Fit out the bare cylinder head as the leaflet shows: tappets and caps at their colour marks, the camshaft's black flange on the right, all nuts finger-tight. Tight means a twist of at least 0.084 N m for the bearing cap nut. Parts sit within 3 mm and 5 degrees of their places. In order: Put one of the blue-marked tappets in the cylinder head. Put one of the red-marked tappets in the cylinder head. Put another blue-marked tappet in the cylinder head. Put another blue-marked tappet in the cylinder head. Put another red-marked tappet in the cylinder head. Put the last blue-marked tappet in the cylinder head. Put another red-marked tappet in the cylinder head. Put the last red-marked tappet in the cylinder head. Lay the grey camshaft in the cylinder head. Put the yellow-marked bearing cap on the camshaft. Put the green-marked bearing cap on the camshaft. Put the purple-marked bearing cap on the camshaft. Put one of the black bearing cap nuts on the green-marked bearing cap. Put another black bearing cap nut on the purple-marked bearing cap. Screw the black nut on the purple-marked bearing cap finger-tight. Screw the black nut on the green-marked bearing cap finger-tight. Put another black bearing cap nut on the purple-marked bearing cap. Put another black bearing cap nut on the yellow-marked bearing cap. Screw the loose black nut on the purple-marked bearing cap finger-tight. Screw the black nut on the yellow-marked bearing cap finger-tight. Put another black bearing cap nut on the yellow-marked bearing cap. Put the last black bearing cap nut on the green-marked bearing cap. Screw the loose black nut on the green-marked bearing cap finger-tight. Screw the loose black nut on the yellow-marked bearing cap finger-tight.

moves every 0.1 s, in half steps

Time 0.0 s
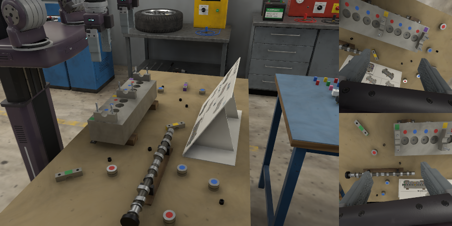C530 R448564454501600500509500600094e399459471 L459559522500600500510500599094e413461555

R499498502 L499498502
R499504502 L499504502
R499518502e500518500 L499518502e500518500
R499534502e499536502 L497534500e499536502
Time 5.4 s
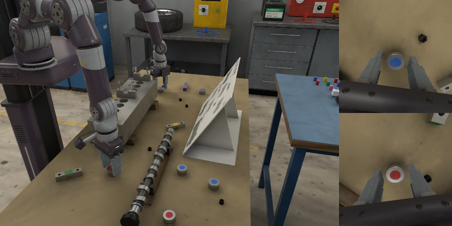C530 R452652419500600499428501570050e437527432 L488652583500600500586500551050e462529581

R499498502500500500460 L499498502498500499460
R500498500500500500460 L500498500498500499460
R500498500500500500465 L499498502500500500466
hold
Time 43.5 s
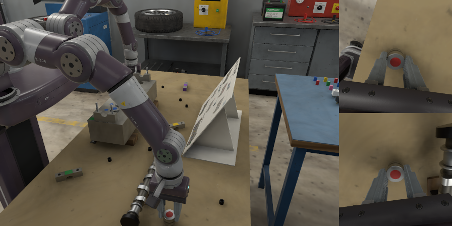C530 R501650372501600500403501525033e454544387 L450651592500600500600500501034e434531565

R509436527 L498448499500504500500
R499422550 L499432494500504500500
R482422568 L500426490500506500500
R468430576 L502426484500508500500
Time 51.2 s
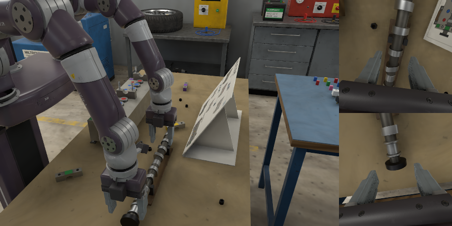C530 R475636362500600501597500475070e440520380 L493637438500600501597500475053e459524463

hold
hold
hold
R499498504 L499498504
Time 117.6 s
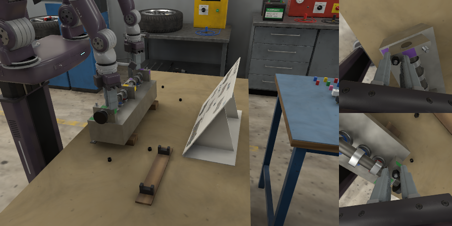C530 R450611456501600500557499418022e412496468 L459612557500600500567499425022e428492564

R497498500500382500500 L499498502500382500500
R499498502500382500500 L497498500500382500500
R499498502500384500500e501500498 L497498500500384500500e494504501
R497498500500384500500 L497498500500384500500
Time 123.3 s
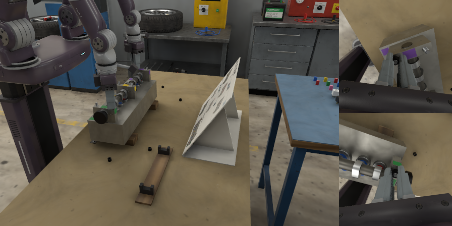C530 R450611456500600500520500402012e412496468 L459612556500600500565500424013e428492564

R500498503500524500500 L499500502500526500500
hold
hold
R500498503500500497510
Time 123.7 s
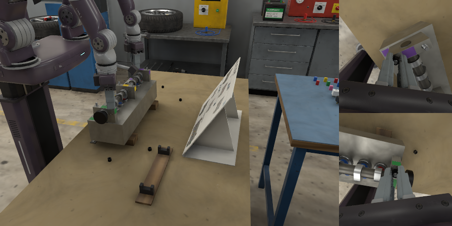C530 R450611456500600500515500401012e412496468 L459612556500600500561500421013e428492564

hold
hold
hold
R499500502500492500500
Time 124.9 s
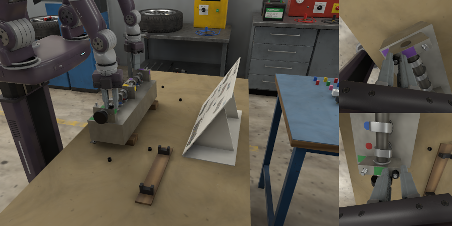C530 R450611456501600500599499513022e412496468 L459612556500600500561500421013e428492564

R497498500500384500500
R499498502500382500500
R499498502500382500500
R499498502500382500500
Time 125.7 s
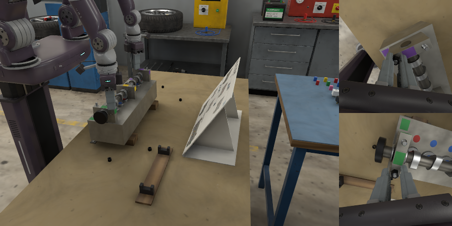C530 R450611456501600500470500595022e412496468 L459612556500600500561500421013e428492564

R498498499498382499500
R497498500500382500500
R499498502500384500500
R499498502500384500500
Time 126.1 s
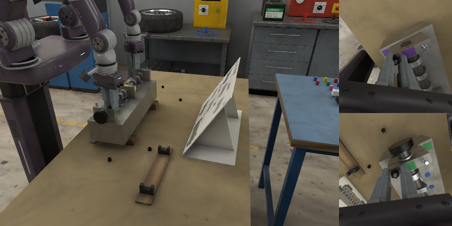C530 R450611456501600500412501548022e412496468 L459612556500600500561500421013e428492564

R500498500500382500500
R500498500500382500500
R499498502498384499500
R497498500498390499500
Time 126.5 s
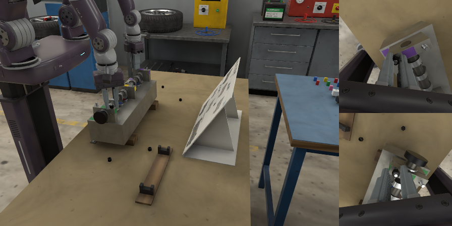C530 R450611456501600500407501464022e412496468 L459612556500600500561500421013e428492564

R497498500500430500500
hold
hold
hold
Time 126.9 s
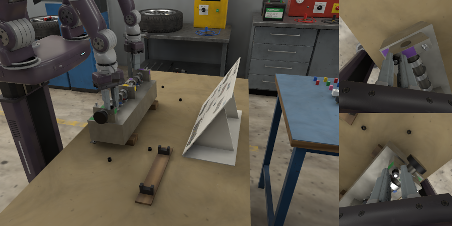C530 R450611456501600500422500437022e412496468 L459612556500600500561500421013e428492564

R499498502500500500478
hold
hold
hold
R499498502501526498500
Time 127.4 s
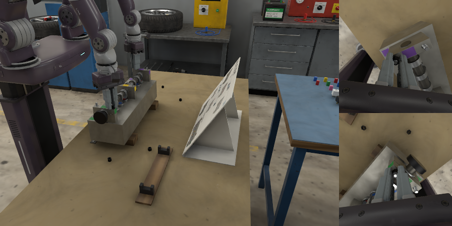C530 R450611456500600500422500437012e412496468 L459612556500600500561500421013e428492564

R499498502500572500500
R499498502500604500500
R499498502500614500500
R499498502500616500500
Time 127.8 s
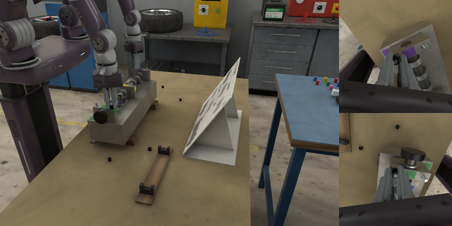C530 R450611456501600500400501498012e412496468 L459612556500600500561500421013e428492564

R499498502500616500500
R499498502500616500500
R499498502500616500500
R499500502500616500500
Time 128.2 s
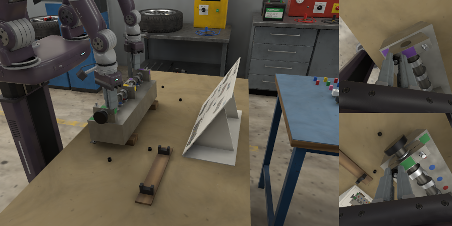C530 R450611456501600500434501575012e412496468 L459612556500600500561500421013e428492564

R499500502500616500500
R499500502500616500500
R498500503500616500500
R498500503500616500500
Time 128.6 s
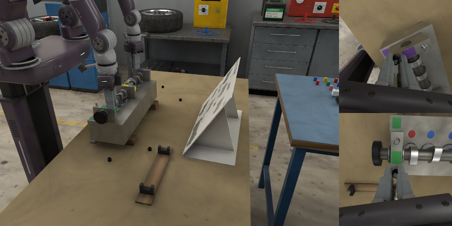C530 R450611456501600500514500599012e412496468 L459612556500600500561500421013e428492564

R498500503500616500500
R498500503500616500500
R498500503500616500500
R498500503500616500500
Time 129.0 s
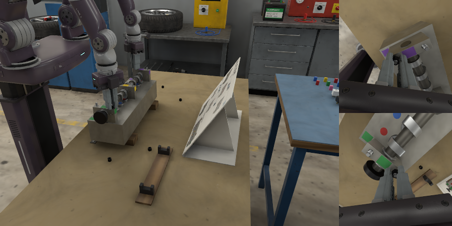C530 R450611456501600500584500554012e412496468 L459612556500600500561500421013e428492564

R498500503500616500500
R498500503500616500500
R498500503500616500500
R498500503500616500500
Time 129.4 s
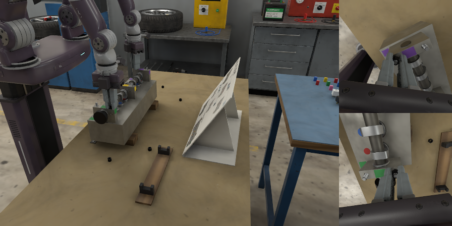C530 R450611456500600500596499471012e412496468 L459612556500600500561500421013e428492564

R498500503500616500500
R499500502500592500500
R499500502500546500500
hold
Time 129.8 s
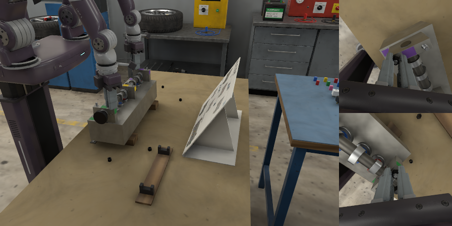C530 R450611456500600500562500422014e412496468 L459612556500600500561500421013e428492564

hold
R499498502500502500517 L499500502500500500517
hold
L499498502
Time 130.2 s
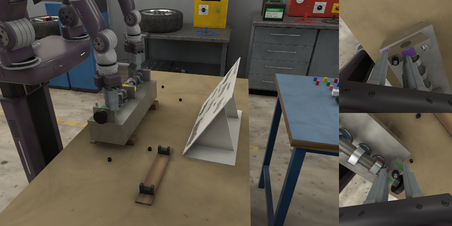C530 R450611456500600500560500420030e412496468 L459612557500600500561500421030e428492564

hold
R497494500500498497500 L497494500
R500466500501494498500 L497474500
R504440498500484500500 L499454502498498499500
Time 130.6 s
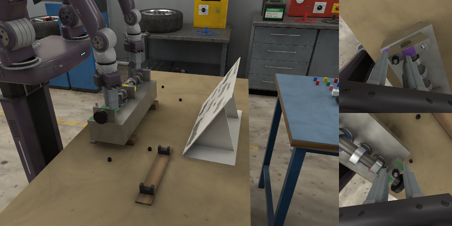C530 R450609456501600500562499421030e410495468 L459610557500600500561500421030e427491564

R517450495500452500500 L502454517500480500500
R531476494500418500500 L510468533500460500500
R540494491499402502500 L519490543500444500500
R543502491500398500500 L527510547500434500500
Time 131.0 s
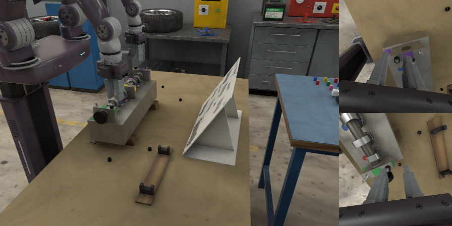C530 R456602455501600500593499462030e411493468 L461603562501600500579499439030e423487568

R542508492500398500500 L527524547502430501500
R539512493500398500500 L525532543502430501500
R532520495500400500500 L524536537501430498500
R528526497501400498500 L525540535501430498500
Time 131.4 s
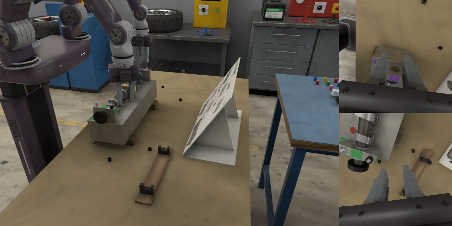C530 R465605453500600500593500536030e417498467 L468609571500600500599500486030e431492573

R524532499501398498500 L525542535503430500500
R518536499500398497500 L527542534503430500500
R516538500500398497500 L525540533501430498500
R514538501500398500500 L524540534501430498500
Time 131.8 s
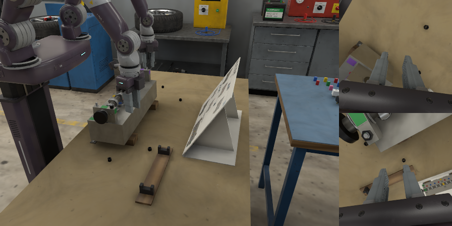C530 R470613453501600500543499590030e423505466 L474618578500600500593500537030e439500577

R514538501500400500500 L525540535501430498500
R514538501500400497500 L528540535501430498500
R514538501500398497500 L528538535501430498500
R513538500498398499500 L527536534501430498500
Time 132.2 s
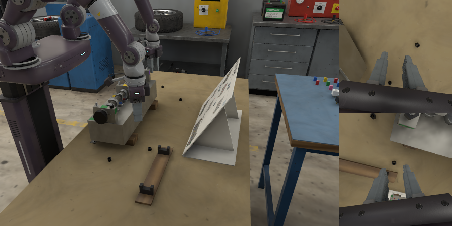C530 R473622453501600500470500595030e428512465 L480627586500600500562500579030e446508582

R516538500500400500500 L527536534501432498500
R516538500501400498500 L528538535501432498500
R514538501500398497500 L527540534501430498500
R514538501500398497500 L525538533501432498500
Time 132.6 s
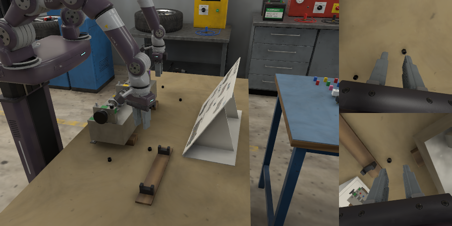C530 R477630453501600500413501549030e432520464 L486636593499600501514500599030e452518587

R514538501500400500500 L522538530501436498500
R516538500500400500500 L519538525501442498500
R513538500500398497500 L510534516501456498500
R510538500500402497500 L503528505501472498500
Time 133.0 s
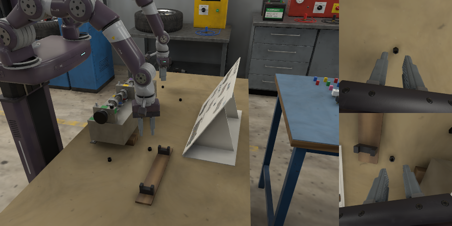C530 R480638453500600500401500485030e436529464 L491643598499600501476499597030e456527590

R506536499500418497500 L500514500501486498500
R503532500501440498500
R500518500501466498500
R498506499
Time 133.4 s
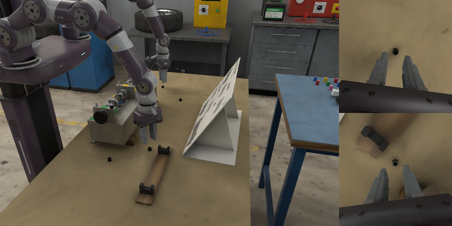C530 R481646454500600500423501436030e438535464 L491646599500600501466499594030e456528590

L497498500
hold
hold
hold
R497514500498512499500 L497518498498498499500
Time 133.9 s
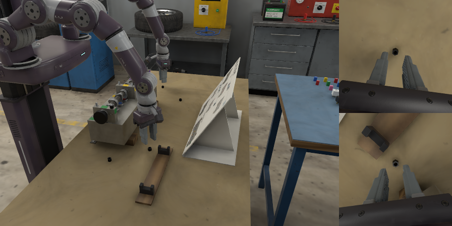C530 R482646453501600500425501434030e437535464 L491646599500600501467499594030e456528590

R497532500498522499500 L496538499497496498500
R497544500499518502500 L496544499
R497542500500508500500 L498538499
R497526500 L497522498
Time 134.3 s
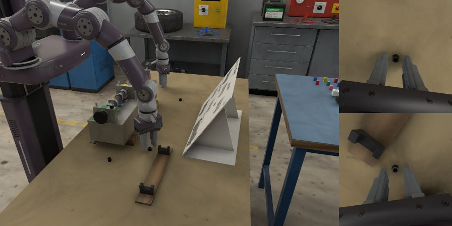C530 R481654454500600500418500443030e439542464 L491655599500600500465500594030e458536591

R498508499
hold
L497498500
R497498500500500500470 L499498502500500500470
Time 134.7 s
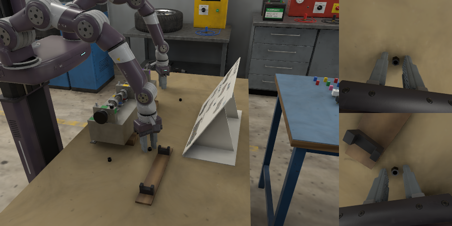C530 R481655454501600500418501443030e439543464 L490656599501600500465500594030e458537591

hold
R498498499
hold
R497492500 L497494498500496500500
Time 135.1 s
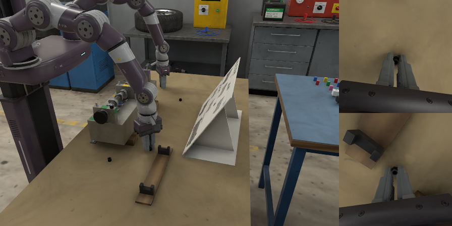C530 R482655454501600500418501443012e439543464 L491656599500600500465500594012e458537591

R493462509500496500500 L495472491500484500500
R486428517500490500500 L492448484500468500500
R480408525500486500500 L487434472500448500500
R476402530500482500500 L481432459500436500500
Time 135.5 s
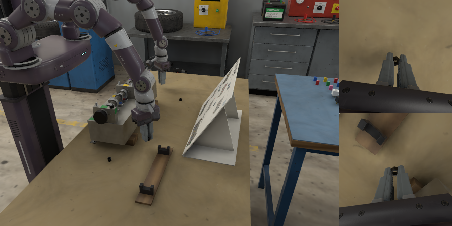C530 R480643457502600499421501439012e436530466 L489647595501600500444501583012e456528589

R475400534500480503500 L479432453499432502500
R475402534500482503500 L480436448499430502500
R475404539500482503500 L480436448499430502500
R473404540502482501500 L479436450499430502500
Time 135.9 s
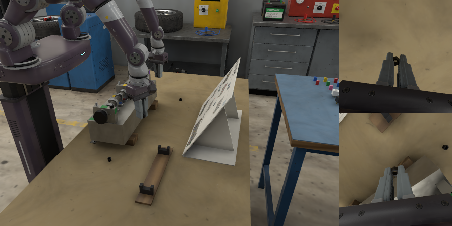C530 R475625464502600499429501430012e429512472 L486635586501600500414501551012e451515581

R468406544502482501500 L479434450499430502500
R464410548502482501500 L479434450499430502500
R461424559500482503500 L479434450500428500500
R455440569500482503500 L479434450500428500500
